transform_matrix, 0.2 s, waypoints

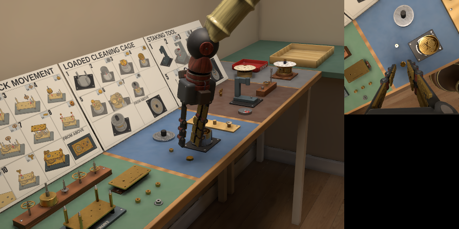R 703 255 66, 17 -2 -99, -66 -75 -10, 34. Base. Camera 367 1272 562, 33 -87 -37, -94 -33 -5
matrix: 0.733 -0.658 0.171 0.703 -0.665 -0.747 -0.020 0.255 0.141 -0.099 -0.985 0.066; gripper: 0.034
base: 0.000 0.000 0.000

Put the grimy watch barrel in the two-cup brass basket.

matrix: 0.900 -0.431 0.061 0.705 -0.432 -0.902 0.007 0.256 0.052 -0.033 -0.998 0.055
